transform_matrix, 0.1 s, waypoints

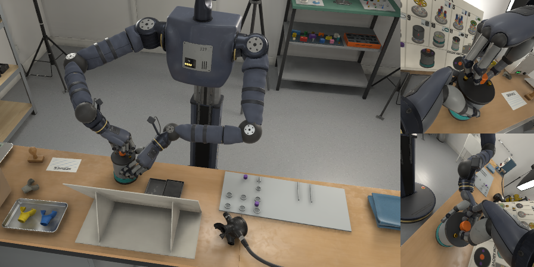R 490 -189 142, -1 -1 -100, -25 97 0, 24, tips 15 25 124, 24 63 126, 7 66 126, -10 40 66, -21 39 60. L 490 -182 75, 14 -83 -54, -99 -17 0, 87, tips 15 3 125, 21 -102 125, 5 -96 125, -12 -95 121, -28 -96 107. Base. Camera 1375 335 1112, -73 -18 -66, -26 96 3
right matrix: -0.969 -0.247 -0.006 0.490 -0.247 0.969 -0.005 -0.189 0.007 -0.004 -1.000 0.142; gripper: 0.024; thumb: 0.015 0.025 0.124; index: 0.024 0.063 0.126; middle: 0.007 0.066 0.126; ring: -0.010 0.040 0.066; little: -0.021 0.039 0.060
left matrix: 0.096 -0.985 0.141 0.490 -0.536 -0.171 -0.827 -0.182 0.839 0.004 -0.545 0.075; gripper: 0.087; thumb: 0.015 0.003 0.125; index: 0.021 -0.102 0.125; middle: 0.005 -0.096 0.125; ring: -0.012 -0.095 0.121; little: -0.028 -0.096 0.107
base: 0.000 0.000 0.000

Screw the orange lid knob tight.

right matrix: -0.996 0.092 -0.002 0.491 0.092 0.996 0.005 -0.191 0.003 0.005 -1.000 0.142; gripper: 0.004; thumb: 0.019 0.060 0.111; index: 0.021 0.047 0.119; middle: 0.005 0.047 0.118; ring: -0.010 0.040 0.063; little: -0.021 0.039 0.057
left matrix: 0.095 -0.986 0.139 0.487 -0.539 -0.168 -0.825 -0.185 0.837 0.004 -0.547 0.073; gripper: 0.072; thumb: 0.016 -0.035 0.124; index: 0.020 -0.082 0.129; middle: 0.004 -0.085 0.125
